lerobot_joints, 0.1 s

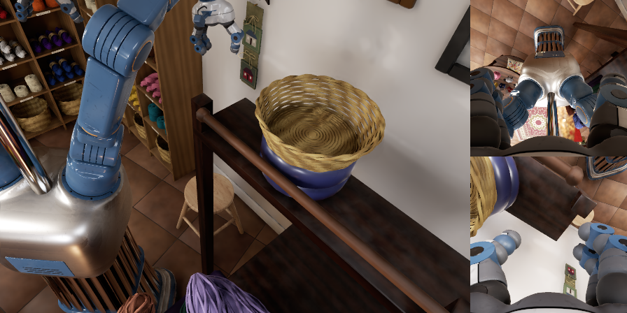R joints -8 -13 -22 88 -37 100 -92, 246 -462 1595, -11 -20 -97, 32 92 -22, 63, tips 0 -44 116, 15 42 117, -15 42 117. L joints -66 12 -23 85 -10 98 133, 307 -1 1614, 0 0 -100, 0 -100 0, 115, tips 0 72 116, 15 -71 117, -15 -71 117. Torso joints 492. Camera -549 -534 2047, 67 1 -74, 6 -100 5
{"right_j1.pos": -7.6, "right_j2.pos": -12.6, "right_j3.pos": -22.2, "right_j4.pos": 87.5, "right_j5.pos": -37.4, "right_j6.pos": 100.1, "right_j7.pos": -92.1, "right_grip.pos": 55, "right_thumb_x.pos": 0.0, "right_thumb_y.pos": -43.7, "right_thumb_z.pos": 116.2, "right_index_x.pos": 15.3, "right_index_y.pos": 42.2, "right_index_z.pos": 117.5, "right_middle_x.pos": -15.2, "right_middle_y.pos": 42.2, "right_middle_z.pos": 117.5, "left_j1.pos": -66.1, "left_j2.pos": 12.3, "left_j3.pos": -22.6, "left_j4.pos": 84.7, "left_j5.pos": -9.8, "left_j6.pos": 97.8, "left_j7.pos": 133.3, "left_grip.pos": 100, "left_thumb_x.pos": 0.0, "left_thumb_y.pos": 72.0, "left_thumb_z.pos": 115.6, "left_index_x.pos": 15.2, "left_index_y.pos": -70.7, "left_index_z.pos": 117.3, "left_middle_x.pos": -15.2, "left_middle_y.pos": -70.7, "left_middle_z.pos": 117.3, "t1.pos": 492.2}

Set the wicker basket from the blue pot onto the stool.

{"right_j1.pos": -4.5, "right_j2.pos": -11.6, "right_j3.pos": -25.5, "right_j4.pos": 86.5, "right_j5.pos": -41.4, "right_j6.pos": 97.4, "right_j7.pos": -91.8, "right_grip.pos": 53, "right_thumb_x.pos": 0.0, "right_thumb_y.pos": -41.7, "right_thumb_z.pos": 116.2, "right_index_x.pos": 15.3, "right_index_y.pos": 40.2, "right_index_z.pos": 117.5, "right_middle_x.pos": -15.3, "right_middle_y.pos": 40.2, "right_middle_z.pos": 117.5, "left_j1.pos": -65.7, "left_j2.pos": 10.6, "left_j3.pos": -22.8, "left_j4.pos": 85.8, "left_j5.pos": -10.6, "left_j6.pos": 98.1, "left_j7.pos": 132.5, "left_grip.pos": 100, "left_thumb_x.pos": 0.0, "left_thumb_y.pos": 72.0, "left_thumb_z.pos": 115.6, "left_index_x.pos": 15.2, "left_index_y.pos": -70.7, "left_index_z.pos": 117.3, "left_middle_x.pos": -15.2, "left_middle_y.pos": -70.7, "left_middle_z.pos": 117.3, "t1.pos": 492.2}
